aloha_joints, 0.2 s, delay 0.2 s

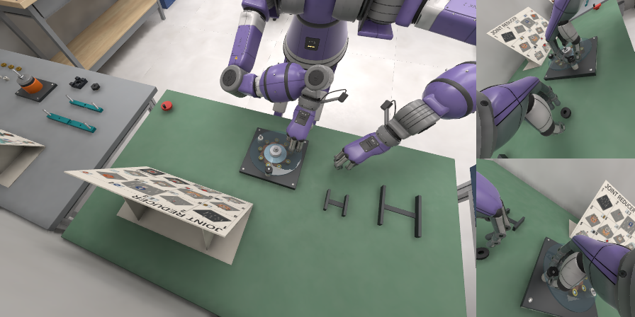R joints 81 7 -70 111 18 -115 83, 456 61 61, 0 0 -100, 99 -17 0, 16, tips 13 30 124, 25 61 125, 6 61 125, -10 43 55. L joints 131 71 -123 116 92 -33 -11, 459 225 44, 0 0 -100, -64 77 0, 35, tips 15 -22 124, 24 -72 125, 6 -71 125, -10 -40 66. Torso joints 418. Base. Camera 877 59 696, -42 -24 -88, -36 93 -8
[2.278, 1.248, -2.154, 2.016, 1.609, -0.573, -0.197, 0.36, 0.015, -0.022, 0.124, 0.024, -0.072, 0.125, 0.006, -0.071, 0.125, -0.010, -0.040, 0.066, 1.410, 0.130, -1.216, 1.940, 0.311, -1.999, 1.442, 0.17, 0.013, 0.030, 0.124, 0.025, 0.061, 0.125, 0.006, 0.061, 0.125, -0.010, 0.043, 0.055, 0.418, 0.000, 0.000, 0.000]

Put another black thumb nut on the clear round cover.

[2.278, 1.247, -2.154, 2.016, 1.609, -0.573, -0.197, 0.37, 0.015, -0.022, 0.124, 0.024, -0.072, 0.125, 0.006, -0.071, 0.125, -0.010, -0.040, 0.066, 1.409, 0.130, -1.217, 1.937, 0.312, -1.998, 1.441, 0.20, 0.013, 0.029, 0.124, 0.025, 0.063, 0.126, 0.006, 0.062, 0.125, -0.010, 0.042, 0.056, 0.418, 0.000, 0.000, 0.000]
